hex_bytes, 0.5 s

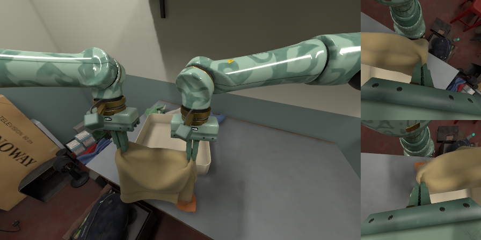R 32 303 201, -2 98 -20, -99 0 12, 3. L -171 292 222, -1 98 -21, -99 1 11, 4. Base. Head 0 40. Camera 556, 0 64 77, 100 0 0

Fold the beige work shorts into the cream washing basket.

66280B9417FF787801FCC65E80B9717FE7847FEFEF800800800800800
